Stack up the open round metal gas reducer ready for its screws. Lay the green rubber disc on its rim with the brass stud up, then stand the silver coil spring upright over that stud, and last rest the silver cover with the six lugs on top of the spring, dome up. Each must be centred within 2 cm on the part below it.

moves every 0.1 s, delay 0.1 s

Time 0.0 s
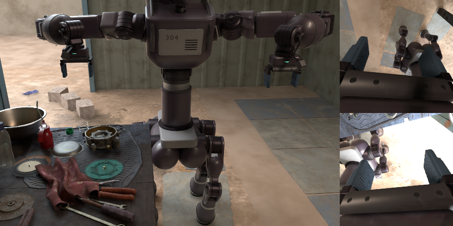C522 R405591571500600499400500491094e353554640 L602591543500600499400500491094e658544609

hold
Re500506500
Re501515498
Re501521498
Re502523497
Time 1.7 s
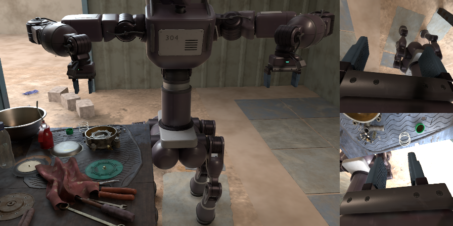C522 R416602550500600500400500491041e355553612 L602591543500600499400500491094e658544609

R512512474e507511471
R513513473e509526472
R516517466e514542467
R520520457
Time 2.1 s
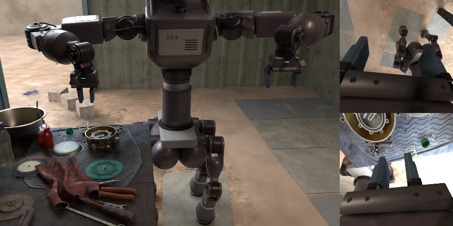C522 R421608538500600500400500491030e358557600 L602591543500600499400500491094e658544609

R523523452
R524524451
R524523452
R523523452
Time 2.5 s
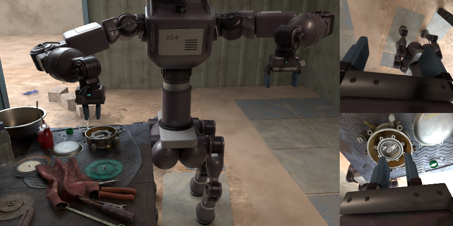C522 R431617518500600500400500491030e369575583 L602591543500600499400500491094e658544609

R522524452
R522524453
R521524455500500500500
R518525460
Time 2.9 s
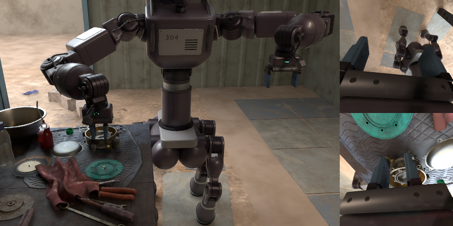C522 R441626499500600500400500491030e384585568 L602591543500600499400500491094e658544609

R512525472
R506522485
R501513494
R500505498
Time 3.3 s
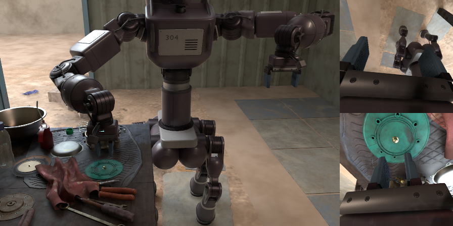C522 R445636489500600501400500491030e396590560 L602591543500600499400500491094e658544609

hold
hold
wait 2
R499503495
R499507489
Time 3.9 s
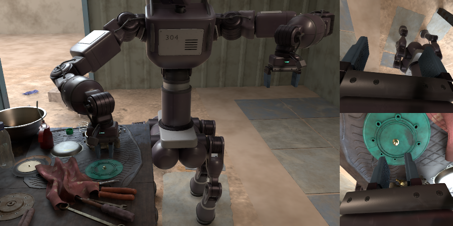C522 R445636488500600500400500491030e396591560 L602591543500600499400500491094e658544609

R499514487
R499519490
R499518495
R500513498
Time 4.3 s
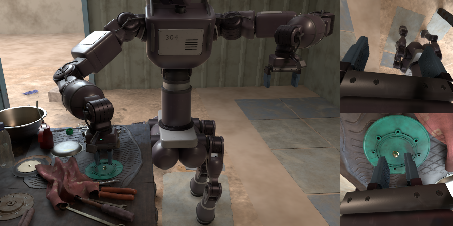C522 R445641484500600500400500491030e400592558 L602591543500600499400500491094e658544609

R500509500
R500506500
hold
hold
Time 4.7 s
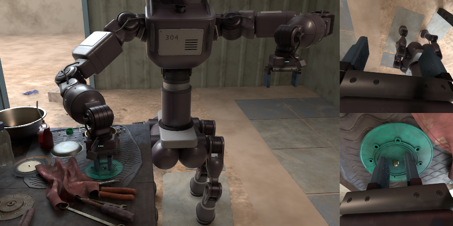C522 R445645484500600500400500491030e401594558 L602591543500600499400500491094e658544609

hold
hold
R500500500500500500470
hold
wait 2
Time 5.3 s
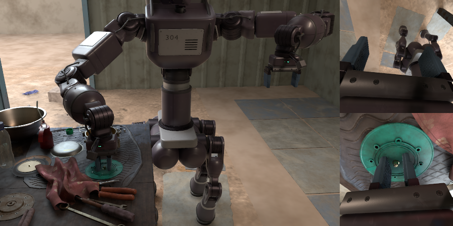C522 R445645484500600500400500491024e401594558 L602591543500600499400500491094e658544609

hold
hold
R499496500
R499490501
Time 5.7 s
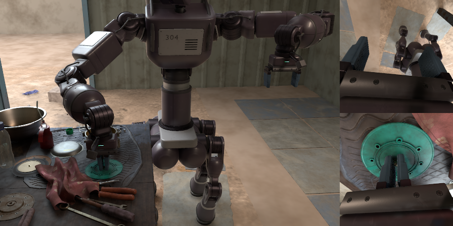C522 R445645484500600500400500491007e401593558 L602591543500600499400500491094e658544609

R499476502
R499463506
R497462517
R493469530
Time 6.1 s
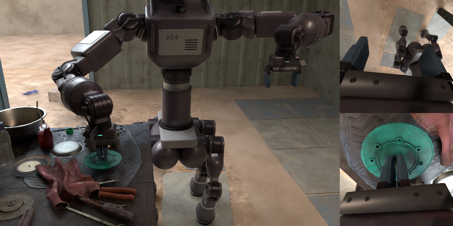C522 R444634486500600500400500491007e398591559 L602591543500600499400500491094e658544609

R490481543e466491525
R488489549
R488496552
R488499552
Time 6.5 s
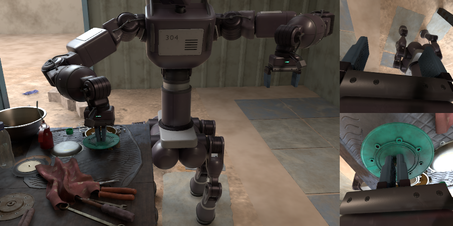C522 R440627503500600499400500491007e385586567 L602591543500600499400500491094e658544609

R489501550 L500500500
R490501546
R492504537
R494508524
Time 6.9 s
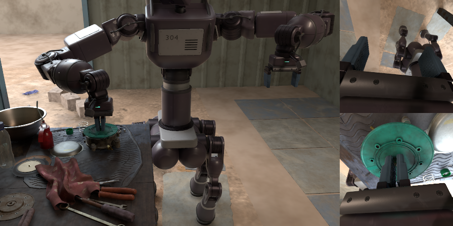C522 R435627522500600500400500491007e374584581 L602591543500600499400500491094e658544609

R497510512
R499509504
R500506501
R500505500
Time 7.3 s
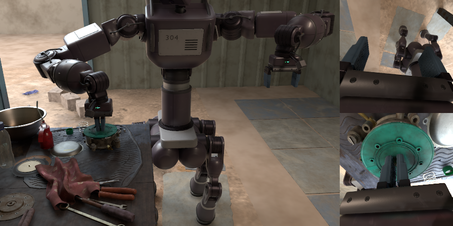C522 R434631527500600500400500491007e370583586 L602591543500600499400500491094e658544609

R500503500
hold
hold
R500501500500500500521
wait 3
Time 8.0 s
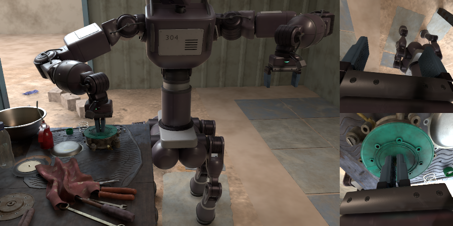C522 R434631527500600500400500491007e371584586 L602591543500600499400500491094e658544609

hold
hold
R499495502
R497489505500501500500
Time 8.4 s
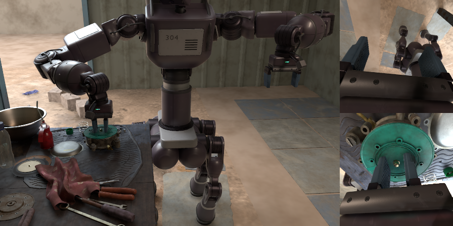C522 R434632527500600500400500491028e371584586 L602591543500600499400500491094e658544609

R491486515500505500500
R483489528500511500500
R476494539500515500500
R473499545500518500500
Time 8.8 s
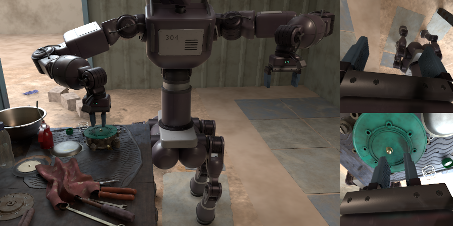C522 R430627533500600500400500498028e366579591 L602591543500600499400500491094e658544609

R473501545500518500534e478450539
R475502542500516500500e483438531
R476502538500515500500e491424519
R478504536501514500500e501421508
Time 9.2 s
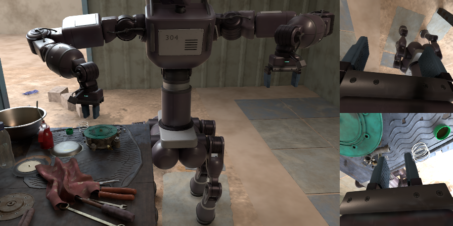C522 R419627551500600499402500522037e357559607 L602591543500600499400500491094e658544609

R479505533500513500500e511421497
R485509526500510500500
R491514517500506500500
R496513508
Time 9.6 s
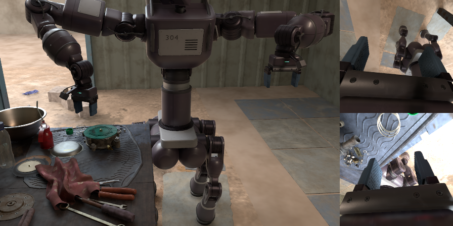C522 R411630564500600499408500539062e359530608 L602591543500600499400500491094e658544609

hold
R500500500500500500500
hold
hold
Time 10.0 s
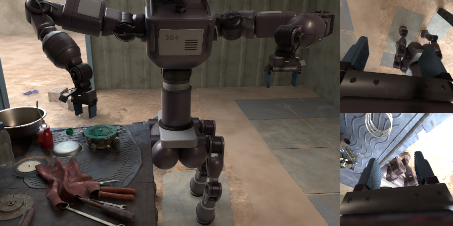C522 R410633566500600500409500542062e358532609 L602591543500600499400500491094e658544609

R499500495500505500500
R498497488500512500500
R497496483500517500500
R496496481500519500500
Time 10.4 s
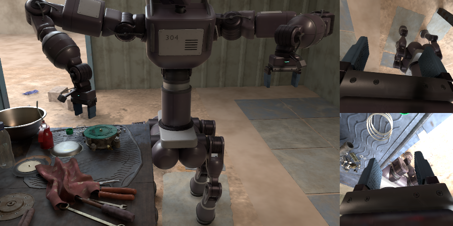C522 R410632564500600500412500548062e358534609 L602591543500600499400500491094e658544609

R497499481500520500500
R497502481500520500500
R497507483500519500500
R498511486500519500500
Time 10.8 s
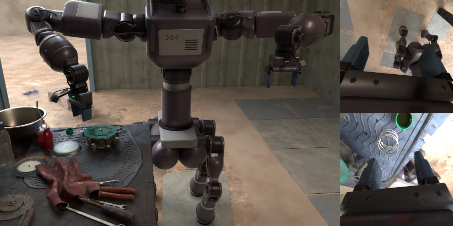C522 R408632556500600500429500571062e356543611 L602591543500600499400500491094e658544609

R499516491500520500500
R499519495500520501500
R499520498500514501500
R500519499500507500500
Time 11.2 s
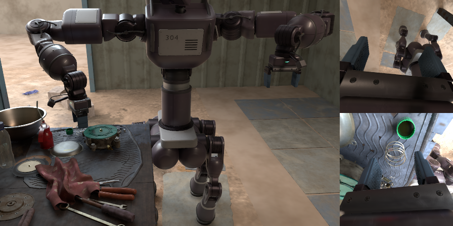C522 R408638552500600500452500588062e355556611 L602591543500600499400500491094e658544609

R500515500
R500509500
R500504499
hold
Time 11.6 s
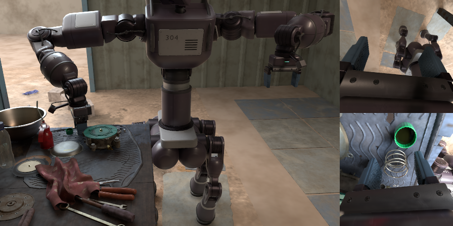C522 R408644551500600500457500591062e356563612 L602591543500600499400500491094e658544609

hold
R500500501500500500472
hold
hold
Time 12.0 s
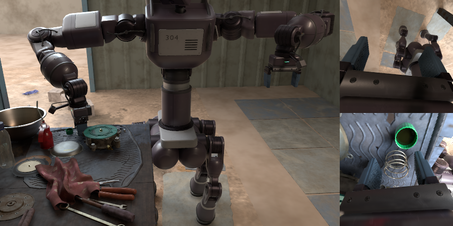C522 R408644551500600500457500590062e356563612 L602591543500600499400500491094e658544609

hold
hold
hold
hold
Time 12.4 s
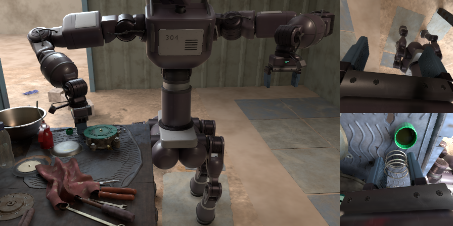C522 R408644552500600500457500590039e356563612 L602591543500600499400500491094e658544609

R500494500
R500484500500500500493
R503471497500500500504
R507462493
R516462484e502497489
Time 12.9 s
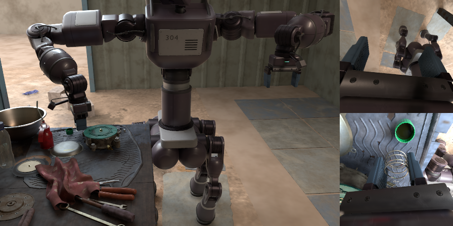C522 R408638551500600500457500590039e356558611 L602591543500600499400500491094e658544609

R527469474e506523479
R535480466e512543467
R540488462
R540495463
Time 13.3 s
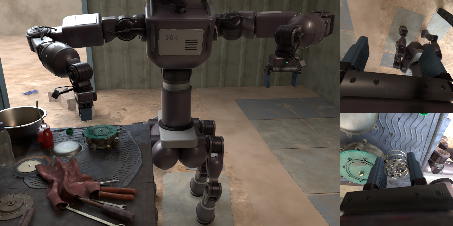C522 R418625542500600500457500590039e358563603 L602591543500600499400500491094e658544609

R537499466
R528505474
R517512485
R507513493
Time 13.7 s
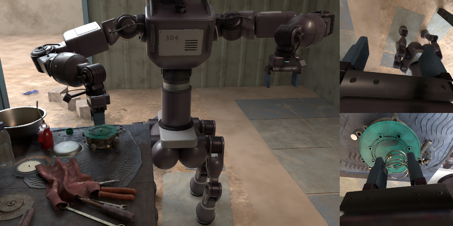C522 R433624529500600501457500590039e368579587 L602591543500600499400500491094e658544609

R502510498
R500507500
R500505501
hold
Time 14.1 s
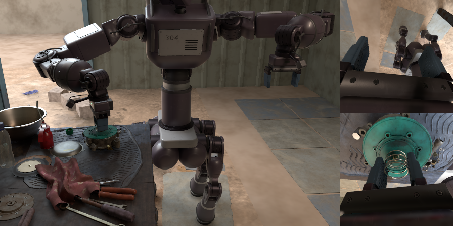C522 R435629527500600500457500590039e370583585 L602591543500600499400500491094e658544609

R500501500
hold
hold
R500501500500499500521
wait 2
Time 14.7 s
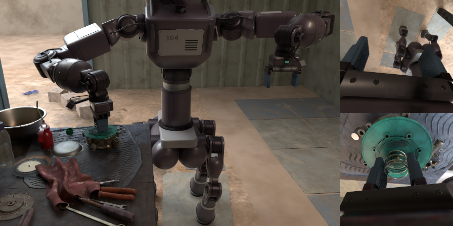C522 R435629527500600500457500590039e370583585 L602591543500600499400500491094e658544609

hold
hold
hold
R500497500
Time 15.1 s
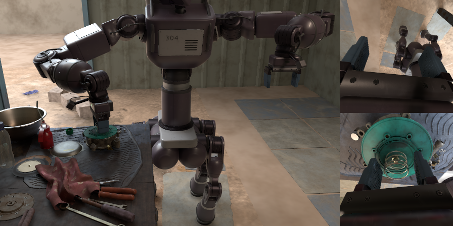C522 R435629527500600500457500590060e370583585 L602591543500600499400500491094e658544609

R500489500
R499480500500499500500
R498474501500494500500
R494472504500488500500
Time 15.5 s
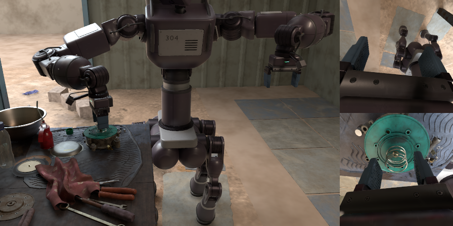C522 R435624527500600500456500590060e370581585 L602591543500600499400500491094e658544609

R489476508500484500500
R482483513500482500500
R478493516500482500500
R476501518500482500490
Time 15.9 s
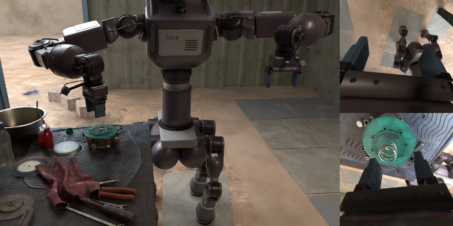C522 R430616530500600500439500579060e365572588 L602591543500600499400500491094e658544609

R476507518501482500500
R476509518501482500500
R477510517500482500500
R477510518500482500500
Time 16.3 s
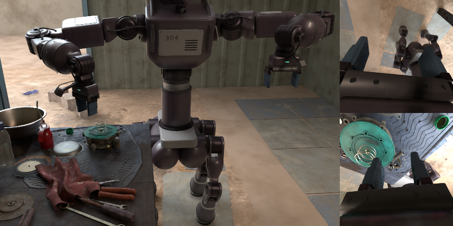C522 R419618538500600500419500558050e359562598 L602591543500600499400500491094e658544609

R477510518500482500500
R476510517500482500500
R476510517500481500500
R477510517500481500500
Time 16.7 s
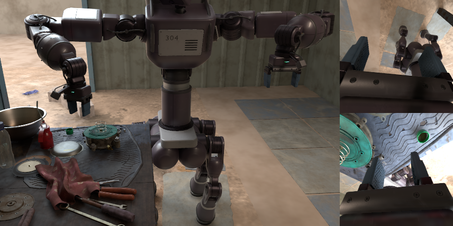C522 R410622545500600500406500535050e356549606 L602591543500600499400500491094e658544609

R477511518500482500500
R477511518500482500500e515441489
R477513517500482500500e520445481
R479514514500483500500e515466486
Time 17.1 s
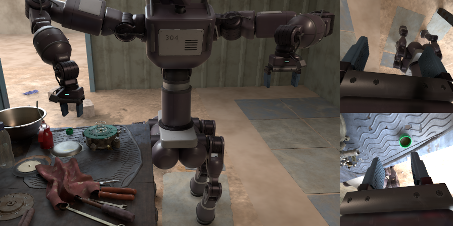C522 R400627552500600500400500509050e359528607 L602591543500600499400500491094e658544609

R486517511500489500500e501499498
R492516506500494500500e491519509
R497510503
R499504501
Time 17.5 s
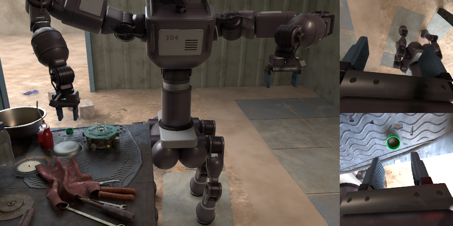C522 R395633556500600500400500494050e361524605 L602591543500600499400500491094e658544609

hold
hold
R501505495e490529514
R502512491
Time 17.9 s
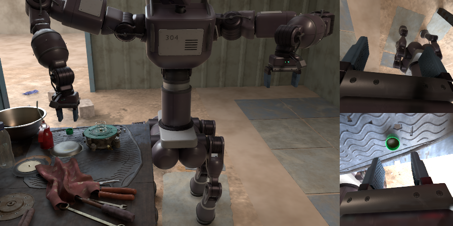C522 R395634556500600500400500494050e360526606 L602591543500600499400500491094e658544609

R501521490
R502523488
R503521492
R502515496
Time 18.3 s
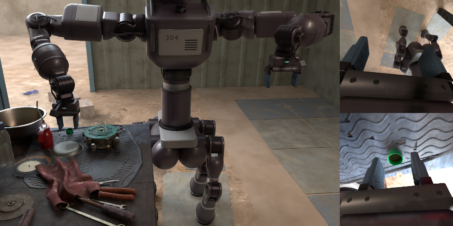C522 R396642551500600500400500494050e355548613 L602591543500600499400500491094e658544609

R500508499
hold
R500500500
hold
R500500500500499500497
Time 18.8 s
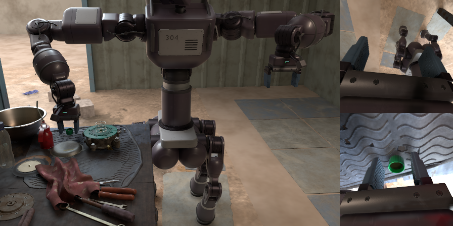C522 R396645551500600500400500494050e355555614 L602591543500600499400500491094e658544609

R500500500
R500500500500500500500
R500500500500500500496
hold
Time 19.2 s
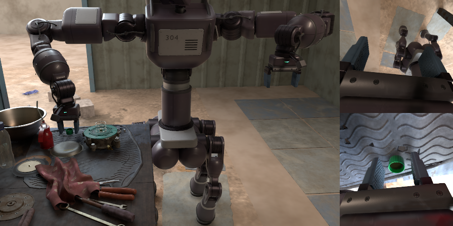C522 R396645551500600500400500494046e355554614 L602591543500600499400500491094e658544609

R500500500500500500497
hold
R500500500500500500497
hold
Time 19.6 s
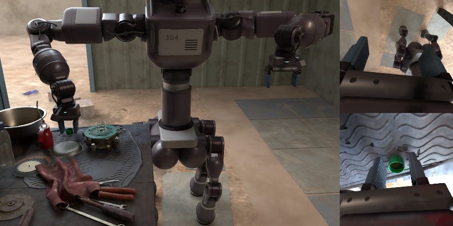C522 R396645551500600500400500494040e355554614 L602591543500600499400500491094e658544609

R500500500500500500497
hold
R500500500500500500497
hold
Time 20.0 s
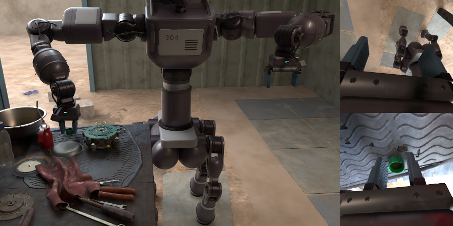C522 R396645551500600500400500494034e355554614 L602591543500600499400500491094e658544609

R500500500500500500497
hold
R500500500500500500497
hold
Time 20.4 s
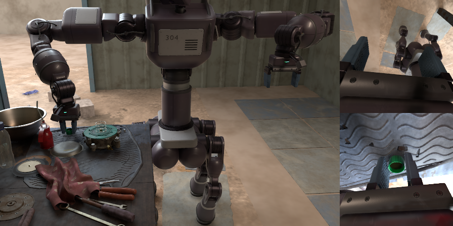C522 R396645551500600500400500494028e355554614 L602591543500600499400500491094e658544609

R500500500500500500497
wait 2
R500500499
R502498494
R505496488
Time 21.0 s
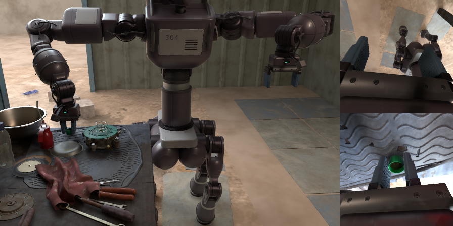C522 R396645551500600500400500494027e355555614 L602591543500600499400500491094e658544609

R509497480
R511500475
R511502473
R509502474
